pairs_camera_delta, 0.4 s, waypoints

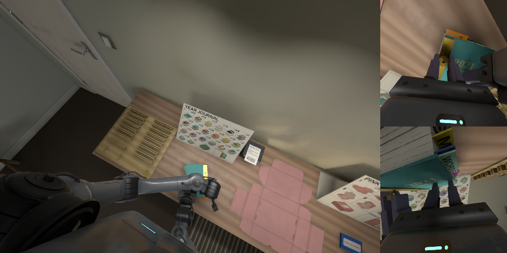R 0 319 845, 16 -53 83, -98 -18 7, 24. L 94 355 821, -1 37 93, -100 8 -4, 23. Base. Head 29 68. Camera 983, 0 -37 -93

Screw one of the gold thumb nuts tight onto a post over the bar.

R: position x=+1 y=+1 z=+1 rotation rx=-0.3 ry=-0.1 rz=+0.0 | L: position x=+1 y=+2 z=+5 rotation rx=-0.1 ry=+12.0 rz=+28.7 grip=-23
